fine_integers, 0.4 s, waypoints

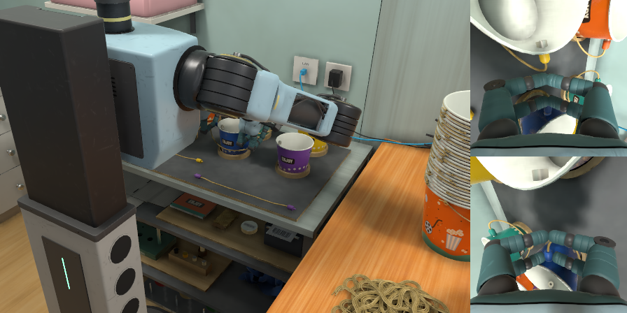R 510 -69 70, 50 10 -86, -87 6 -50, 0, tips 19 -7 108, 19 7 108, -19 12 109, -19 -12 109. L 516 100 78, 53 7 -85, 85 -8 52, 0, tips 19 3 109, 19 -7 110, -19 -6 109, -19 5 109. Base. Camera -578 -630 707, 75 44 -50, 51 -86 1
50987,-6922,7045,-18482,19163,-3926,0,1857,-667,10814,1857,718,10801,-1857,1235,10889,-1857,-1242,10898,51606,10012,7766,19941,18788,6430,0,1857,306,10873,1857,-660,11034,-1857,-585,10873,-1857,532,10880,0,0,0

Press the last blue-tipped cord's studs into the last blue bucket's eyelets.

51058,-6726,7038,-18505,19145,-3936,0,1857,-473,10893,1857,635,10795,-1857,1001,10752,-1857,-1035,10789,51503,9581,7783,19881,18869,6468,0,1857,-605,10137,1857,896,9670,-1857,716,9752,-1857,-728,9760,0,-23,-6
